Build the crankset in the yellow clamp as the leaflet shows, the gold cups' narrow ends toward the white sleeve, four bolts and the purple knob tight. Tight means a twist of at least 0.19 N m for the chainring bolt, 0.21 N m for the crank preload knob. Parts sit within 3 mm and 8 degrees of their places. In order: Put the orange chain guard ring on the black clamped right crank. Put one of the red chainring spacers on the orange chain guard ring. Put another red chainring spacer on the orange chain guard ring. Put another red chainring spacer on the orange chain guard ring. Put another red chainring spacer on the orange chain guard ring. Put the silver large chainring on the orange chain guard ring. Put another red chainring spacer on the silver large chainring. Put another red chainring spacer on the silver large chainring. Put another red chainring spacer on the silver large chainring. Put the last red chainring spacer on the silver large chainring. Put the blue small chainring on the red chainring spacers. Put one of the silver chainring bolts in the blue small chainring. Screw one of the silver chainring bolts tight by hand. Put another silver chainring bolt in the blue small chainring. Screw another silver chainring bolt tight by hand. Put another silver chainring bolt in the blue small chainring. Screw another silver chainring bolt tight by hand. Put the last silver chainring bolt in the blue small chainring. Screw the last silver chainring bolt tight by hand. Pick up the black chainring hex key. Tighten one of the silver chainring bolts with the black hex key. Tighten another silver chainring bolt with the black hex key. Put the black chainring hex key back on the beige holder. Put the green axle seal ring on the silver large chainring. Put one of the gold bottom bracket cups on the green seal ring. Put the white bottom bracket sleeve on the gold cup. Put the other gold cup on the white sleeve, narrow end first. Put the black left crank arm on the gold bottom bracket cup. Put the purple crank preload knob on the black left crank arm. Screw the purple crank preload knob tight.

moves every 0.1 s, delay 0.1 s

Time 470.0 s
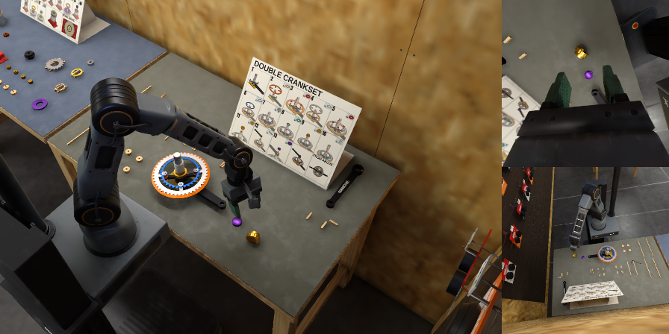C551 R499783436513597481419499441054e431678430

R494497499503457505500
R497496498501456503500
R501496498500456499500
R503497499499457495500
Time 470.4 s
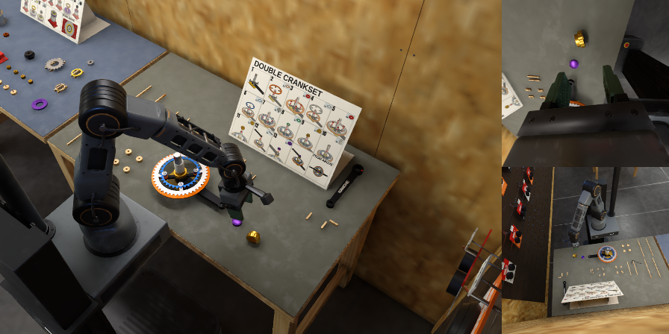C551 R497782435514599497476500403054e426676427

R506497500500458491500
R508497501502460489500
R509496501503464489500
R508497501505468489500
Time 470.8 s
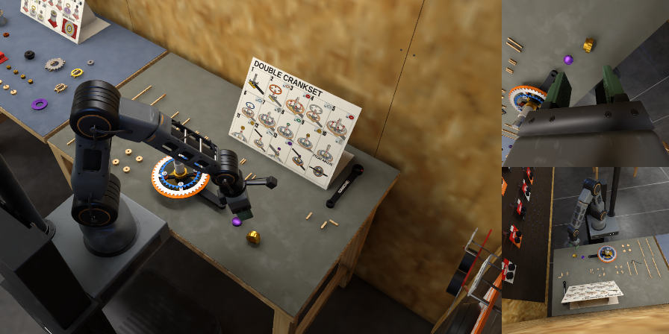C551 R499781435524597508528501404054e423676425

R508498502506470489500
R508501503507471490500
R508504503508470491500
R508511503510470491500
